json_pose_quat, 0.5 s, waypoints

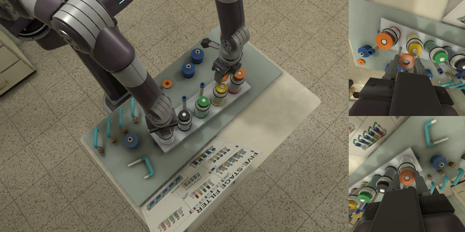R 494 -87 1020, 1 0 -100, -44 -90 -1, 41. L 495 204 1048, -1 1 -100, 5 -100 -1, 42. Base. Camera 716 -197 1854, -27 19 -95, 67 74 -4
{"right": {"position": [0.494, -0.087, 1.020], "rotation": [0.002, -0.974, 0.226, -0.004], "gripper": 0.041}, "left": {"position": [0.495, 0.204, 1.048], "rotation": [0.004, -1.000, -0.023, 0.005], "gripper": 0.042}, "base": [0.000, 0.000, 0.000]}

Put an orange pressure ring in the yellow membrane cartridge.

{"right": {"position": [0.494, -0.088, 1.020], "gripper": 0.031}, "left": {"position": [0.518, 0.184, 1.032], "rotation": [0.001, -1.000, -0.002, 0.001], "gripper": 0.032}}
